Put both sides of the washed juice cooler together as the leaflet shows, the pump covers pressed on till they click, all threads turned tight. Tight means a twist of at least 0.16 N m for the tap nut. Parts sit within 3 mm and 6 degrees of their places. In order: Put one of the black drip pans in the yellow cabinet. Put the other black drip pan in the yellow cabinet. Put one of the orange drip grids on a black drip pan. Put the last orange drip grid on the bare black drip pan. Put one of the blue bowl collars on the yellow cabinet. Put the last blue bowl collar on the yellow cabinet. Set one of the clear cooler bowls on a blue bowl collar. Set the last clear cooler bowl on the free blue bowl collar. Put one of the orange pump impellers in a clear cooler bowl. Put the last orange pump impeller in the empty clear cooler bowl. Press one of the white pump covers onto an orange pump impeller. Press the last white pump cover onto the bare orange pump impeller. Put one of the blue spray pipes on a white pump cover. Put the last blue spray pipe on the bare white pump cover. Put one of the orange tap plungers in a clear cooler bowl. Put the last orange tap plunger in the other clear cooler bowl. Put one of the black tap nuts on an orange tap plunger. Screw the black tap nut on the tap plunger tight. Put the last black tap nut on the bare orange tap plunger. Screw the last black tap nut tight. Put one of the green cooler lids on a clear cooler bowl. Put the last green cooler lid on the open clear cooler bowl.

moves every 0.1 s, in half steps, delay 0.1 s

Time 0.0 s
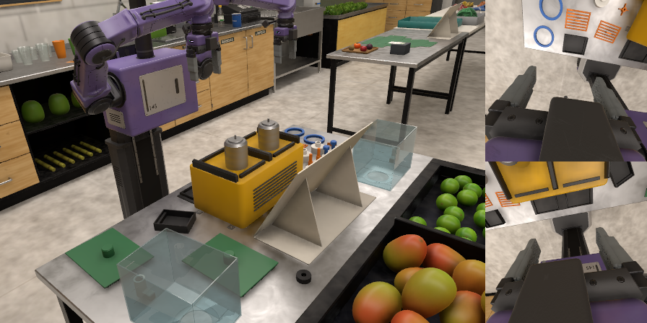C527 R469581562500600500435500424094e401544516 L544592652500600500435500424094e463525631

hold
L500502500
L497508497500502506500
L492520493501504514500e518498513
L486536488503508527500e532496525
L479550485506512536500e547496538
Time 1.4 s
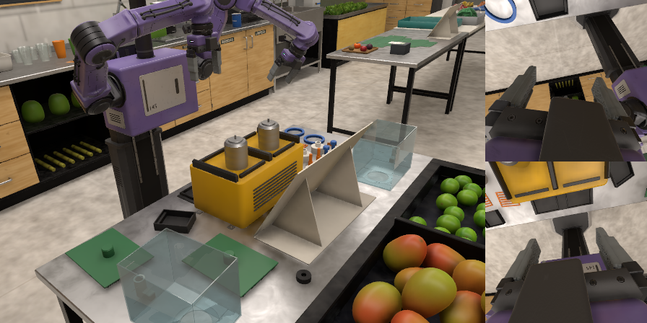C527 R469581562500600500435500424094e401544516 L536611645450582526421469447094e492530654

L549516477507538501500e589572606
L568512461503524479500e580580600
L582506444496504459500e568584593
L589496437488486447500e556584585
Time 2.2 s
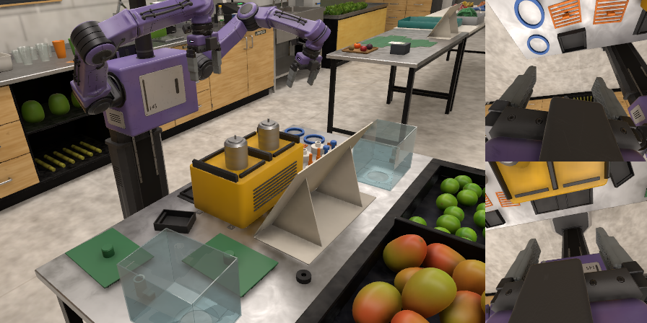C527 R469581562500600500435500424094e401544516 L559610631481596521415495447094e512553681

L573458489471452460500e512558550
L561460497475458468500e507548541
L546468502478466476500e504538532
L531478503485476484500e503528521
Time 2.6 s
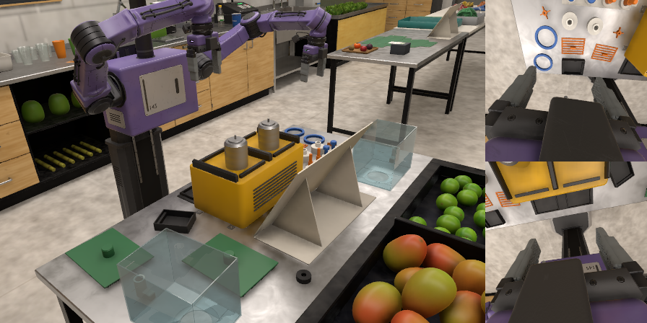C527 R469581562500600500435500424094e401544516 L569604630496600504430500428094e514561687

Le501514511
L507494501
hold
hold
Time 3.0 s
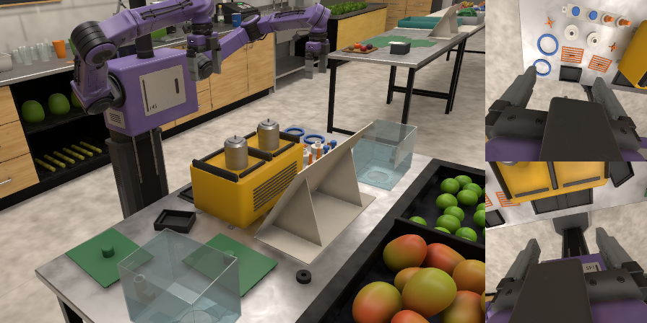C527 R469581562500600500435500424094e401544516 L572603630500600500434500425094e514563689

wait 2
R501500498
R507500495498502496500
R515502492498506490500
R527504487495510485500
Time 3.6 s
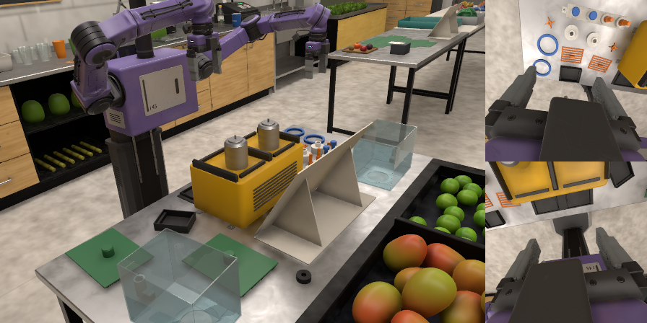C527 R470581561502600500434501425094e401544516 L572603630500600500434500425094e514563689

R543504481494512476500
R555502476492516469500e495500496
R569500472491520461500e493500496
R580494469492522454500e491500495
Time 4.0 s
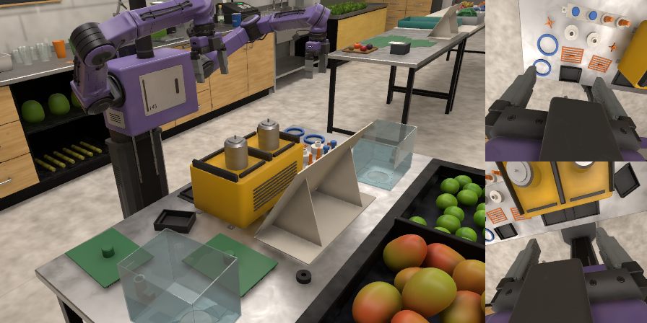C527 R478582558516599495429508430094e401544515 L572603630500600500434500425094e514563689

R590488466493524447500e491502495
R597478467496524441500e491502492
R604468468499524433500e489504491
R607454474505522427500e488504490
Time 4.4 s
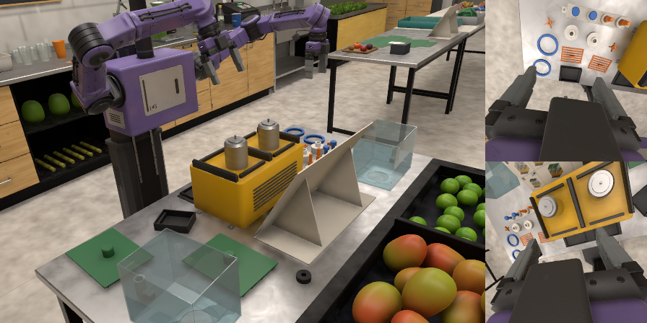C527 R492579553542590488425527439094e399544515 L572603630500600500434500425094e514563689

R608442482511518423500e486506488
R603430494517512419500e485506487
R597418507524504417500e486508485
R585410523529496417500e485508484
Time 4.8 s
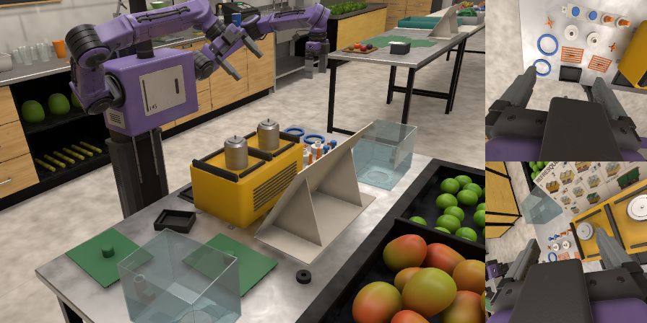C527 R509570550574566488438559448094e398545513 L572603630500600500434500425094e514563689

R571406540535486419500e485508484
R551406560540474426500e483508486
R530410579542460433500e483510486
R508418586535448441500e482514482
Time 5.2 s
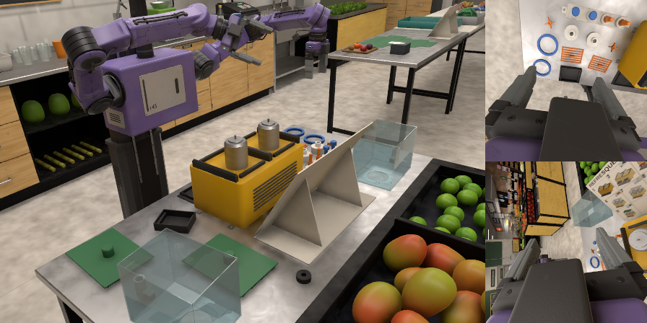C527 R519556557595532505473587458094e395546511 L572603630500600500434500425094e514563689

R493432566498436438500e481528470
R485450524445434429500
R472466502419438425500
R454476508430438440500e469530468
